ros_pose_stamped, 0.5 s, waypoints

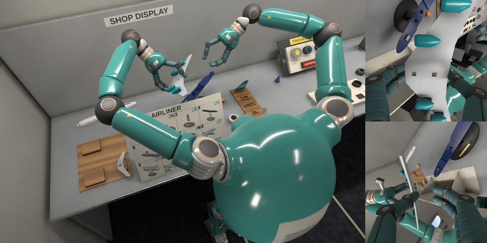R 456 33 338, -4 73 -68, -43 -63 -65, 26, tips 0 -22 146, 12 21 146, -12 20 147. L 421 202 300, -40 -55 -73, -19 -73 66, 79, tips 0 49 145, 12 -46 146, -12 -46 146. Base. Camera -244 383 930, 58 -18 -80, -34 -94 -3
right_pose: {position: {x: 0.4556, y: 0.0333, z: 0.3381}, orientation: {x: -0.895, y: 0.193, z: 0.107, w: 0.387}}
right_gripper: {position: 0.0255}
right_thumb: {thumb_x: 0.0000, thumb_y: -0.0222, thumb_z: 0.1456}
right_index: {index_x: 0.0115, index_y: 0.0205, index_z: 0.1464}
right_middle: {middle_x: -0.0115, middle_y: 0.0204, middle_z: 0.1466}
left_pose: {position: {x: 0.4211, y: 0.2018, z: 0.3000}, orientation: {x: 0.916, y: -0.160, z: -0.163, w: 0.329}}
left_gripper: {position: 0.0786}
left_thumb: {thumb_x: 0.0000, thumb_y: 0.0495, thumb_z: 0.1454}
left_index: {index_x: 0.0115, index_y: -0.0464, index_z: 0.1465}
left_middle: {middle_x: -0.0115, middle_y: -0.0461, middle_z: 0.1464}
base: {forward: 0.0000, left: 0.0000, turn_left: 0.000}

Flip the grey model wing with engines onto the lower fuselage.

right_pose: {position: {x: 0.4558, y: 0.0331, z: 0.3378}, orientation: {x: -0.895, y: 0.193, z: 0.107, w: 0.387}}
right_gripper: {position: 0.0265}
right_thumb: {thumb_x: 0.0000, thumb_y: -0.0224, thumb_z: 0.1458}
right_index: {index_x: 0.0115, index_y: 0.0206, index_z: 0.1467}
right_middle: {middle_x: -0.0115, middle_y: 0.0207, middle_z: 0.1467}
left_pose: {position: {x: 0.4280, y: 0.1218, z: 0.2946}, orientation: {x: 0.901, y: -0.172, z: -0.168, w: 0.361}}
left_gripper: {position: 0.0642}
left_thumb: {thumb_x: 0.0000, thumb_y: 0.0184, thumb_z: 0.1406}
left_index: {index_x: 0.0115, index_y: -0.0225, index_z: 0.1435}
left_middle: {middle_x: -0.0115, middle_y: -0.0212, middle_z: 0.1434}
base: {forward: -0.0003, left: 0.0001, turn_left: 0.000}
